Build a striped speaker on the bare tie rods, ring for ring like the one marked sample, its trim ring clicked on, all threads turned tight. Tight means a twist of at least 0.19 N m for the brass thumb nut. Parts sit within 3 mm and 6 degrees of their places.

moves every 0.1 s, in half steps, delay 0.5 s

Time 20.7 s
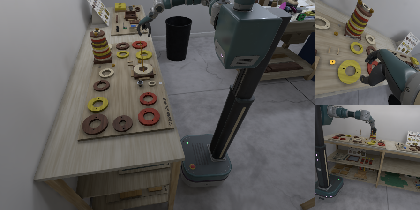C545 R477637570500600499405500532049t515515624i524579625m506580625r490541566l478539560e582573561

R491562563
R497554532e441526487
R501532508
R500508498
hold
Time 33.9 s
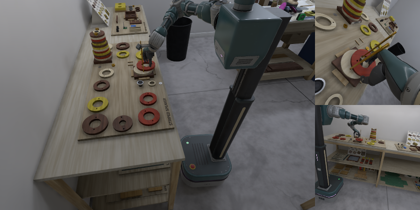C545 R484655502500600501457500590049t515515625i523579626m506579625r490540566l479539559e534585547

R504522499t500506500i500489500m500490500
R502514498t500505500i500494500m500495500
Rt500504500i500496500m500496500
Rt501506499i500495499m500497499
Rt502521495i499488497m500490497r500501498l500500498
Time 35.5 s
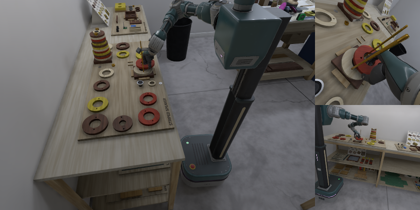C545 R483659504500600500457500590031t515523624i524568626m507569625r490540561l479540554e534587547

Rt502516497i499492498m500494498
Rt502517496m500493497r499501499
R503480496t501514497i499492498r500501499
R502450498t501513497m499494498e507478507
R502420498r500501499e511470510
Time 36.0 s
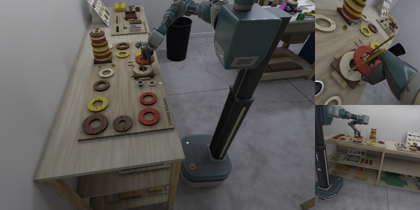C545 R483653504500600500457500590032t515521624i523568626m506568625r491541557l479541552e535584548

R502402498e511466510
R502396498t502514497e509466507
R502392498t502515497i499491498m500493498e507464507
R502396498502496500500t502516497
R505404497502490500500
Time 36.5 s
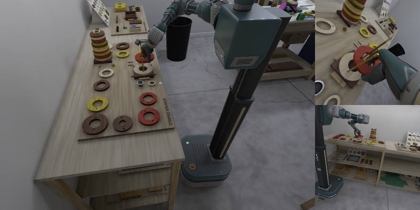C545 R483647504500600500457500590032t515522624i523568626m506568625r490542556l478542551e536582548

R507426493500470500500t501515497
R507456491500444500500
R508482489502426498500t501513497i499492498m500494498
R508496489502422500500t501512498
R508508489500432500500t501511498i500493498
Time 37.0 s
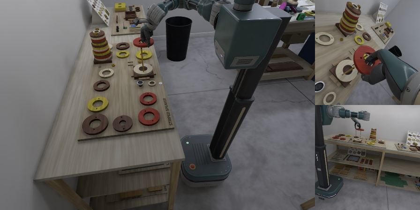C545 R483620503500600500455500589031t515522624i523568626m506568625r490543556l478542551e537573550

R507518491500452500500m499495498
R505522493500474502500
R503520494500490502500t501513498m499494498
R501512496t502514497i499492498
R502506498t502515497
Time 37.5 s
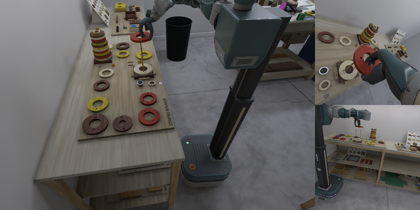C545 R484612502500600501415500552032t515522624i523568626m507568625r490543556l478542551e550571555

hold
hold
Rt501514497
R503502496
R504512499502504502500
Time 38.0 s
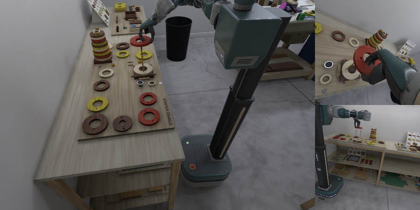C545 R485617501500600501407500537032t515522625i524568626m506569625r490543556l478542551e557573558

R504516499
R503516496502502500500
R503510496
hold
hold
R502498498
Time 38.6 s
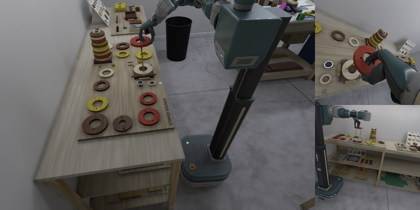C545 R485618501499600501407499538032t515522624i524568626m506569625r490543556l478542551e557573558

hold
R502500498
R502506498504500501500
R502508498
R503508496
R503504496
R501500494
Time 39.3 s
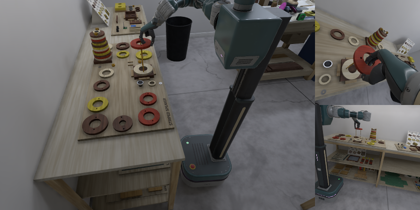C545 R485621501499600502408499539032t515522624i524568626m506569625r490543556l478542551e557574558

R501500496
hold
R502500502
R506498501t503514497m500493497
R506498499
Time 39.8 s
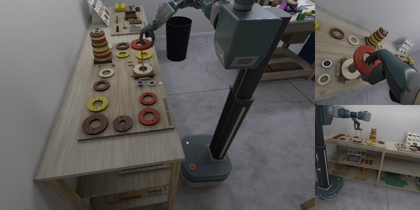C545 R485622501499600503408498539032t515522624i524568626m506569625r490543556l478542551e556574558

R505498497
R503500496
R503504496
Rt502515497i499491498
Rt502516497
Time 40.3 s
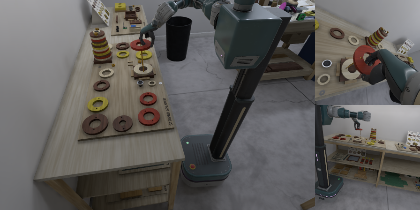C545 R485623501499600503408498539032t515522624i524568626m506569625r490543556l478542551e556574558

Rm499492498
hold
Rt502515497
R502516498t502514497i499492498m500493497
R502546498t502512497
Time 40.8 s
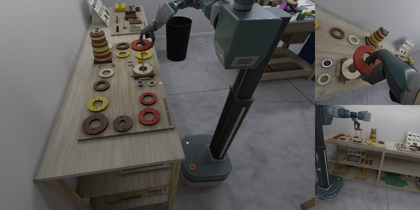C545 R485624501499600503408498539031t515522624i524568626m507569625r490543556l478542551e556574558

R502574498t502511498m500494498
R503590496i499493498e494514499
R503596496t502515497i499492498m499493498e488514496
R502598498t502517496i498491498m499492497
R504594499
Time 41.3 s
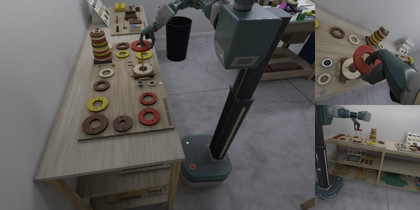C545 R485626501499600503408498539031t515522625i524568626m507569625r490543556l478542551e556575558

R504586499i499491498
R502568498t501508499i500495499m500496499
R502546498t500499500i501500500m500499500
R502524498t500499500i500501500m500501500
Rt500498500i500502500m500502500
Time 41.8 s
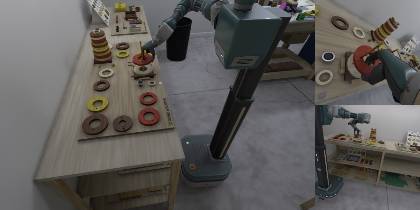C545 R485651501500600504408498538031t515522624i523568626m507568625r490543556l478542551e553579556

Rt500498500i500502500m500502500
Rt500497500i500503500m500503500
Rt500493500i500509500m500509500r500500503l500498502
Rt500495500r500499504l501497503
Rt500497500r500498507l501498505
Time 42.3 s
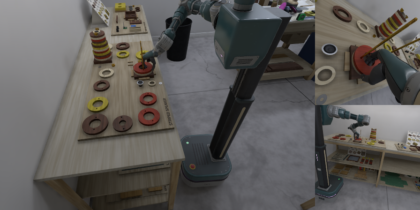C545 R485664501499600504408498539035t515520624i524569626m507570625r490543556l478542551e549584555

hold
R503480496m499500500r500500504l500500502
R502446498r500500502l500500502
R502414498r500500502
R504396499l500500502
R502390498r500500502l500500502
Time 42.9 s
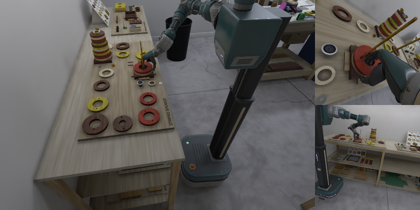C545 R485664502499600504408498539050t515514625i524579626m507579626r490541560l479539554e549584555

R502388498r500499501
R502386498
R502386498
R493396481t500501500
R479412452
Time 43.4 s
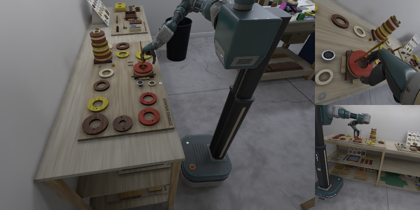C545 R485649501499600504408498539051t515514624i524579626m506579626r490541565l478539558e553580557

R461438420500498500500
R449470393500496500500
R443492378500496500500
R442500374500496500500
R443500376500496500500
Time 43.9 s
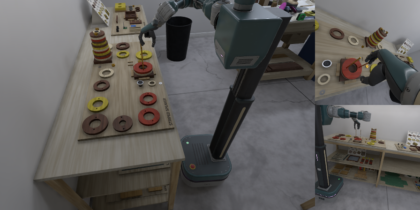C545 R485620500499600503408498539050t515514624i524579626m506579626r490540566l478539559e555574557

R445502377500496500500
R445510379498496502500
R443524378498496502500
R446540383498496502500
R448552389498496502500
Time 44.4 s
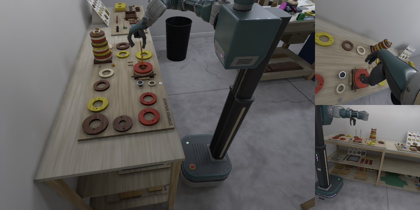C545 R471612474499600503407498536050t515514625i524579626m506579626r490540566l478539559e523574540

R451566396500496502500e463478408
R452574398500496502500e469478407
R452574402498496502500
R452582402
R452580402498496502500
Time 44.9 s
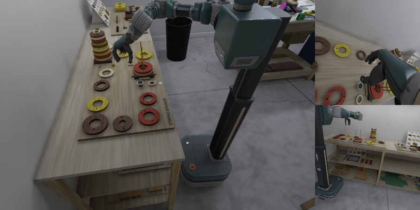C545 R456617442500600502406500533050t515514625i524579626m506579626r490540566l478539559e502577512

R454580402e502544387
R454580402497496504500e513548383
R453580404497494504500e527560375
R463580424
R478570456
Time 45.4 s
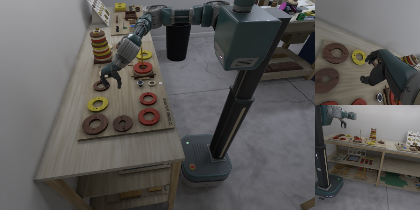C545 R443636415501600501405501530050t515515625i524579626m506579626r490540566l478539559e494580485

R490550482
R496524497
hold
hold
hold
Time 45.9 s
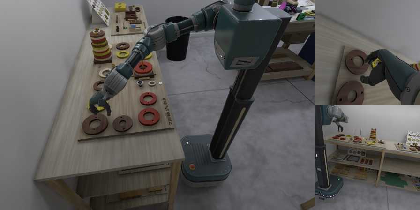C545 R431657391501600501403501526050t515515625i524579626m506579626r490540566l478539559e499593453

hold
R502500502
R501500504
hold
hold
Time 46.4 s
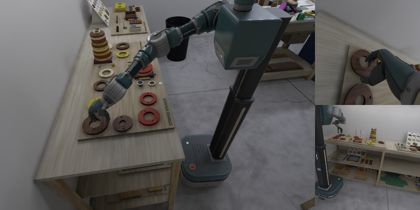C545 R429664388500600500403500526050t515515625i524579626m506579626r490540566l478539559e502597448

hold
R504518501
R504534503
R504538503
R502532500t500503500i500496500m500497500
R502528500t500508500i500490500m500491500
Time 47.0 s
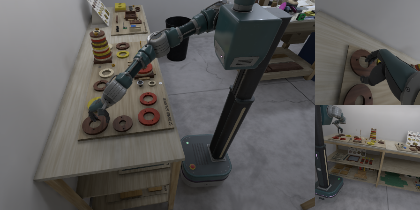C545 R429664389500600500403500526050t515515625i524579626m506579626r490540566l478539559e502597448

R504524501t500504499i500497499m500498499
R504516501t501516497i499492498m500492498r500501498l501500499
Rt500502500i500498500m500496500r500501500l501500500
Rt500502501i500501501r500500501
Rt500502500i500498500m500499500r500500501
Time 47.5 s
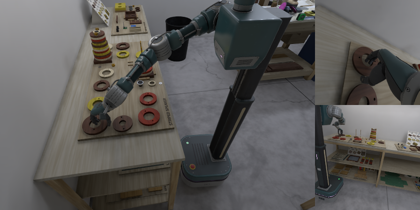C545 R429672389500600500403500526049t515515625i524579626m506579626r490540566l478539559e504601446

Rt501518495i499491497m500493497r500500498l500500499
Rt503532488i498483495m500486494r500500497l500500497
R502496502t504536486i498482495m500484494r500500497
R501468504t504536486i498481495m499482493r500500497l501500497
R505434507r500500497
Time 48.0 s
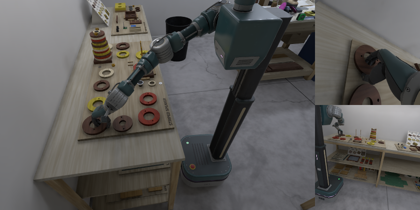C545 R429675389500600500403500526034t515523624i524573626m506571626r490540566l479539559e505602444

R516410527t504534487r500500497l501501498e461456571
R527404548t503530490i499484496m499485495r500500497l500500498
R538406574t503526492i499487497m500487496l500500498
R545412590500498498500t502523493i499488497m500489496r500501497l500500498
R551416596t502519495i499490498m500490497l500501498e488458624
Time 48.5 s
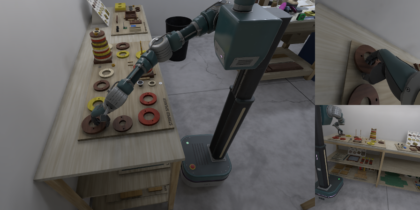C545 R429671389500600500403500526030t515526624i523571625m506570625r490540562l479539556e504601445

R551416596t501516495i499491498m499491497e497454615
R551416594t501516496i499492498m499492497r499501499l500501499
R551418594l500501499
R551418594t502520494i499490497m500489496r499501499
R551418594t502524492i499488497m500488496r500501499e530456599
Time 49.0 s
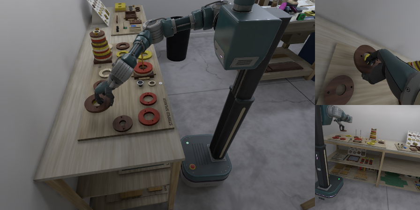C545 R437647405499600500403499525030t515525624i523571625m507570625r490541558l479540553e496591471

R552426599t503526491r500502499l500501500
R556436603t503528491i499486497m499486495
R559450610
R560466614t503527491
R561480618t502525492i499488497m499487495e589492608
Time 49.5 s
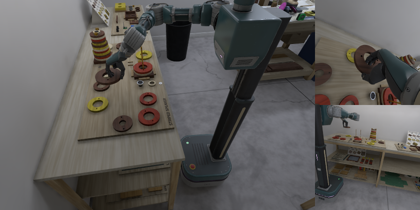C545 R450626430499600500403499525030t515525624i523570625m506570625r490542556l478541551e498580501

R561492618t502522493i499489497m499488496e604494602
R563498618t502520494i499490498m499489496e619496598
R561500618t502519495m500490497
R562498616i500491498
R559502610500498498500t502518495
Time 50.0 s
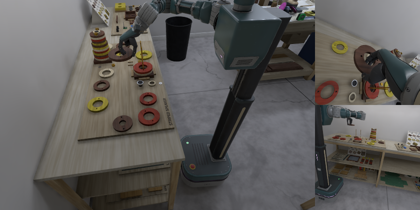C545 R464613459499600500403499525030t515525624i523571625m506570625r490543556l478542551e512574528

R548512588
R534522560
R516524529
R505518509t502520494i499490498m499489496
R502510498
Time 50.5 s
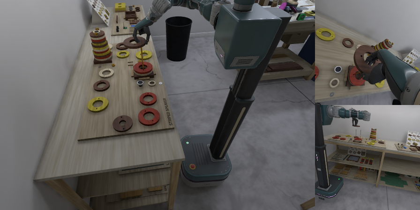C545 R480612491499600500403499525031t515525624i524571626m507570625r490543556l478542551e544573553

hold
hold
hold
hold
hold
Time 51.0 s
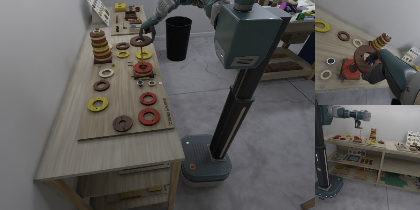C545 R486617502500600500403500524030t515525624i524571626m507570625r490543556l478542551e563574559

R501498496
hold
hold
R503498496
hold
hold
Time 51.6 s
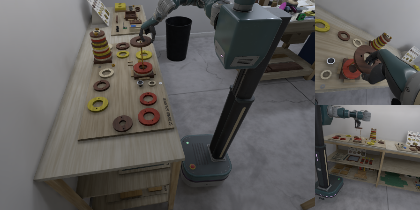C545 R486617502500600500403500524030t515525624i524571626m506570625r490543556l478542551e564574559

R502506498501502504500
R505512497501504506500
R505514497
R503512496
hold
R502502498
hold
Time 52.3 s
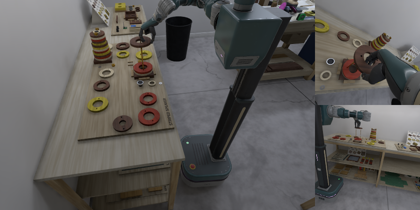C545 R486618502499600500403499525030t515525624i524571626m506570625r490543556l478542551e563574559

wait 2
R502504498
R502510498498500502500t502521494m499488495
R504510499
R504506499
R503502496
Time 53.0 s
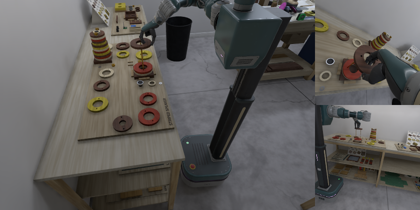C545 R486621502498600500403498526030t515525624i524571626m506570625r490543556l478542551e564574559

hold
R501498496t502522493
R500498500
R502500500
R504500501
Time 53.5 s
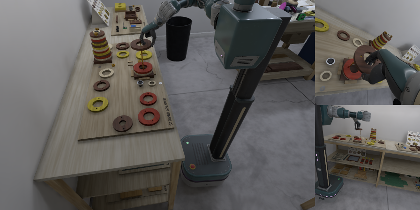C545 R486623502497600499403497526030t515525624i524571626m506570625r490543556l478542551e565574559

R506500499
R505498497
R503502496
R503504496
hold
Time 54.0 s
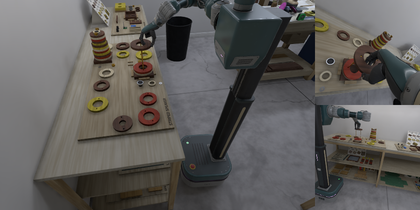C545 R486623502497600499403497526030t515525624i524571626m506570625r490543556l478542551e565574559

hold
hold
R502528498
R502558498
R502580498
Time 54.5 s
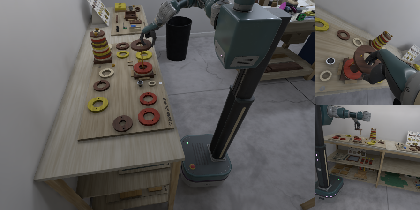C545 R486624502497600499403497526030t515526624i524571626m506570625r490543556l478542551e565574559

R500586498
R502590498
R502590498
R502582498
R502568498t501517495i499492498m500490496
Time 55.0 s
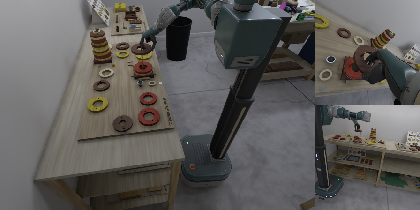C545 R486632502497600500403497526030t515525624i524571626m506570625r490543556l478542551e565575559

R503548496t500506499i500497500m500497499e486506498
R505530497t500499500i500501500m500501500
R502512498t500499500m500501500
Rt500498500i500502500m500502500
Rt500498500i500502500m500502500
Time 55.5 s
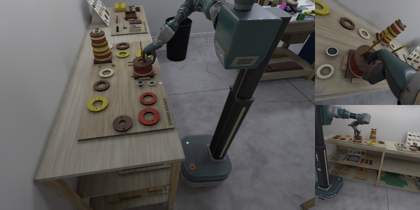C545 R486655503497600500403498526030t515525624i524571626m506570625r490543556l478542551e560580558

Rt500494500i500506500m500506500r500499501l500499501
Rt500492500i500507499m500507500r500500503l500500503
Ri500505499m500505500r500499504l500499504
Rr500497505l501498506
R500492498r500498506
R502466498r500500504l501499502
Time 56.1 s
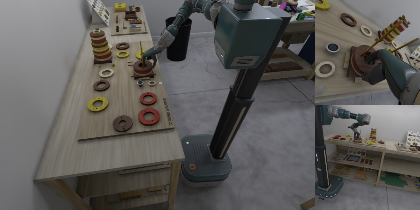C545 R486661503497600500403497526036t515523624i524573626m506573625r490543556l478542551e558582558

R502434498r500501503l500500502
R502410498r500500502
R502396498
R502392498
R502392498500500498500r500499501l501499501
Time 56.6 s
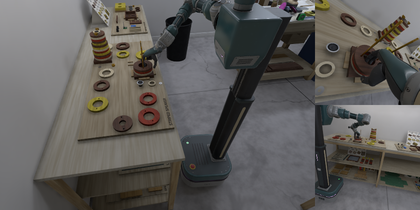C545 R486660503497600500403497526050t515515624i524580625m506579625r490540562l478540557e558581558

R502392500
R501396506
R501410535500504500500i500499500
R498432570500510500500
R495470600500514498500
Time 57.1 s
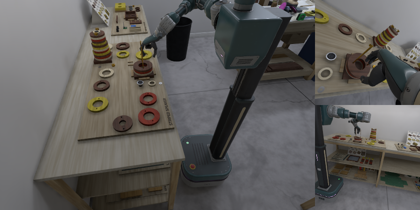C545 R486638503497600500403497526050t515515624i524580625m506580625r490541565l478540559e564576559

R493506614500516498500e566498506
R494544610500518498500e556500502
R493570600500518500500e542502502
R496592584502518500500
R497604572502518500500
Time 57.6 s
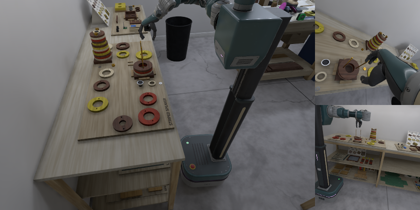C545 R486613510498600499404498529050t515515624i524579625m506580625r490540566l479539560e571573560

R497612562502516500500
R497612560500516500500
R497612558500516500500
R498606552502516500500
R499590534502510500500
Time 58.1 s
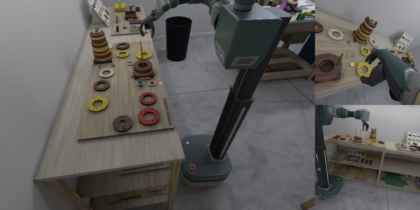C545 R484626538499600499410499544050t515515624i524579625m506580625r490540566l479539560e582572561

R500568516
R502536502
hold
R502498498
hold
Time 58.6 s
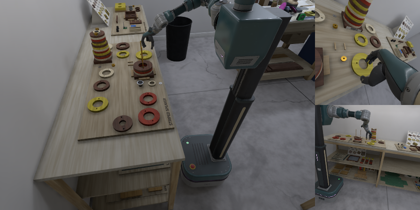C545 R483655555500600500417500557050t515515624i524579625m506580625r490540566l479539560e577573561

R500502498
R498514500
R498524502
R500528502
R502528500t500503500i500498500m500498500
